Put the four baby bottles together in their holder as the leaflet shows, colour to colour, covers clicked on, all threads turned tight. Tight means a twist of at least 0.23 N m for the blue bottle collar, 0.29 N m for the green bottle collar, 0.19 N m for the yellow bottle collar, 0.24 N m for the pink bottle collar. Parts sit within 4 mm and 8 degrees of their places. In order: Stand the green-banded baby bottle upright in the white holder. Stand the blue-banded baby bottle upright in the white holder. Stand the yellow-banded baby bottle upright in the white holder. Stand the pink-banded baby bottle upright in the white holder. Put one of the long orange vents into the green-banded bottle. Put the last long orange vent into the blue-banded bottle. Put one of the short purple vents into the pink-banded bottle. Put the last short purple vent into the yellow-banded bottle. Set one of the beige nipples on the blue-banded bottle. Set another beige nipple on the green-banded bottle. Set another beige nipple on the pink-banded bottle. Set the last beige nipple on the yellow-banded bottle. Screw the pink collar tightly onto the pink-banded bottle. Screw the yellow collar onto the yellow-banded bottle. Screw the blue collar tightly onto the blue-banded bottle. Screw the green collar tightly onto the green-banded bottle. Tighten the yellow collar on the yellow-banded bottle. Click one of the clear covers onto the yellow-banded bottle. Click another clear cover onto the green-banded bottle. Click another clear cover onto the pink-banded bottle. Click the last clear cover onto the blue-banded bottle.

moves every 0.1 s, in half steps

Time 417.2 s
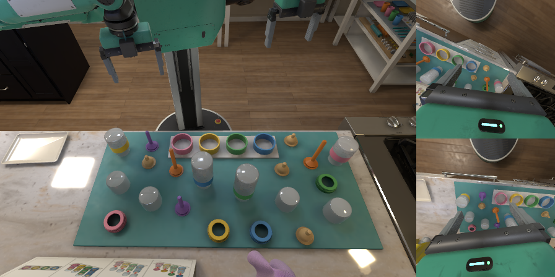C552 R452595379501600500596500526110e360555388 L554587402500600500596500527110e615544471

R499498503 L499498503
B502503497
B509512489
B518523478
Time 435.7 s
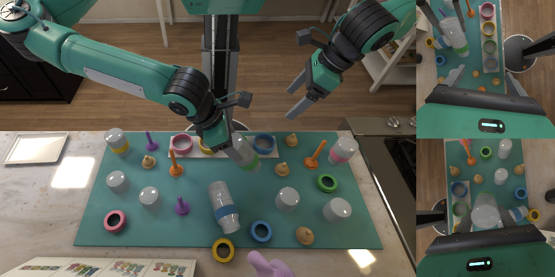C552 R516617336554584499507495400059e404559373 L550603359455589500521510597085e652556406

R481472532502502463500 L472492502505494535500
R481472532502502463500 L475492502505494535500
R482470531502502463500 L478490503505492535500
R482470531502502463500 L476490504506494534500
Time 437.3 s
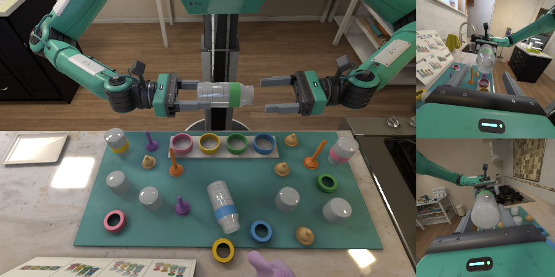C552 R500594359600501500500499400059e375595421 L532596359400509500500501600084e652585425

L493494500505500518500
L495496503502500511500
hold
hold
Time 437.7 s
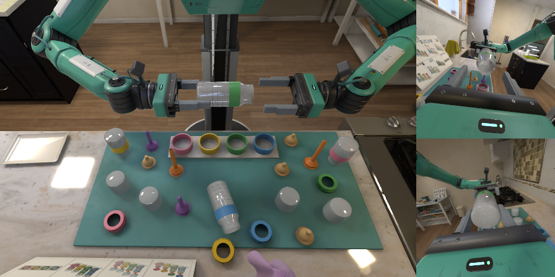C552 R499593359600499500500499400059e375596422 L531595359400500500500500600084e650589426

hold
hold
L482498502
L463498506501498497500
L447498507
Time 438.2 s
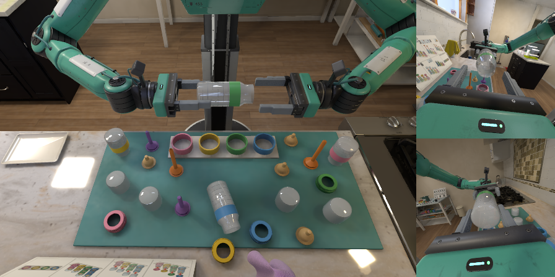C552 R500593359600500500500499400059e375596422 L528595359400501499499499600084e648590424

L441498506
L443498505
L453500505
L466498503
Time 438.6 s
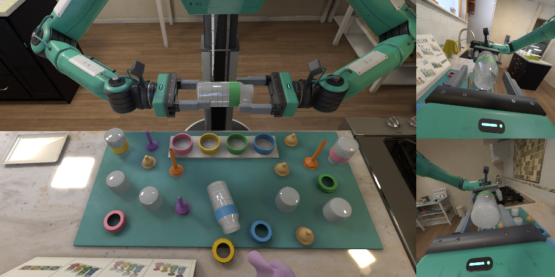C552 R499593359600500500500499400059e375596422 L516596359400501499499499600084e643593418

L479498505
L489498502
hold
hold
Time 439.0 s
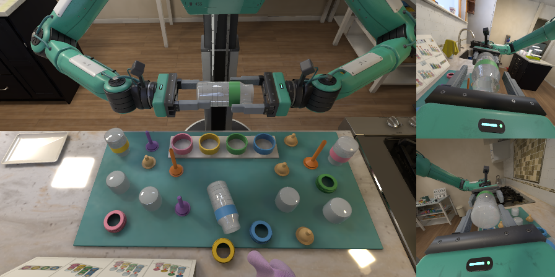C552 R499593359600500500500499400059e375596422 L513595359400501499499499600084e641594416

L501498504500500500466
hold
hold
L501500502
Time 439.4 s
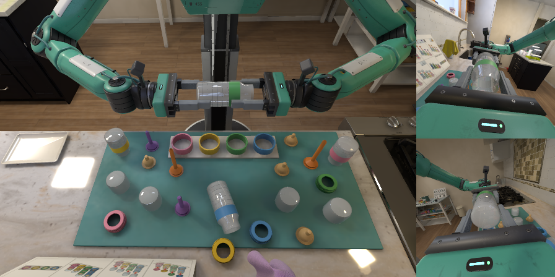C552 R499593359600500500500499400059e375596422 L513595360400501499499499600059e641594416

R499498503500500500525
hold
hold
hold
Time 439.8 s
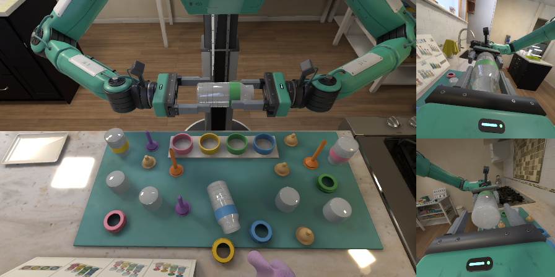C552 R499593359600500500500499400084e375596422 L513596359400501499499499600059e641594416

R497498502
R481498503
R461500502
R441504499501500504500 L509504503498500494500
